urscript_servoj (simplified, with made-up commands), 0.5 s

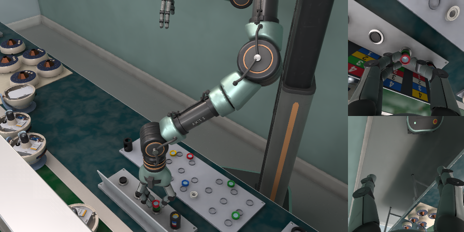R joints 6 0 109 0 -115 -90, 432 -237 266, 0 0 -100, 0 100 0, 126, tips 0 -75 146, 12 74 147, -12 74 147. L joints -15 41 64 50 -57 -24, 268 561 49, 0 0 -100, -100 6 0, 17, tips 0 17 145, 12 -17 147, -12 -16 147. Torso joints 931. Base. Camera 61 1229 893, 18 -77 -61, -97 -23 1
right: servoj([0.0992, -0.0005, 1.8995, -0.0023, -1.9991, -1.5721])
right: rq_move(0)
right: set_thumb([0.000, -0.075, 0.146])
right: set_index([0.012, 0.074, 0.147])
right: set_middle([-0.012, 0.074, 0.147])
left: servoj([-0.2573, 0.7241, 1.1147, 0.8676, -0.9927, -0.4176])
left: rq_move(221)
left: set_thumb([0.000, 0.017, 0.145])
left: set_index([0.012, -0.017, 0.147])
left: set_middle([-0.012, -0.016, 0.147])
set_torso([0.931])
set_base([0.000, 0.000, 0.0000])

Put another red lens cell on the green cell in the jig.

left: servoj([-0.2425, 0.7038, 1.0945, 0.8490, -0.9866, -0.4250])
left: rq_move(228)
left: set_thumb([0.000, 0.015, 0.144])
left: set_index([0.012, -0.016, 0.146])
left: set_middle([-0.012, -0.016, 0.146])
set_base([0.000, 0.000, 0.0001])
